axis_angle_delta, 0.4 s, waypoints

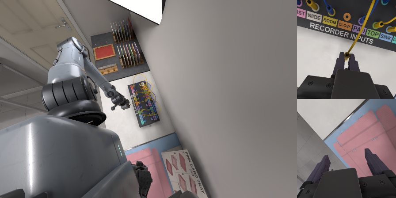R 39 -54 228, -22 17 -96, 78 -57 -28, 94. L 140 389 117, 18 -1 -98, -6 -100 0, 15. Head 64 68. Camera 185 51 994, 16 34 -93, 90 -44 0

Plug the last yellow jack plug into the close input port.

right position: 0.0 0.0 0.0; rotation: -0.60 -0.76 0.25 0.1
left position: 4.3 1.4 0.4; rotation: -0.09 -0.99 -0.11 28.2; gripper: 0.0
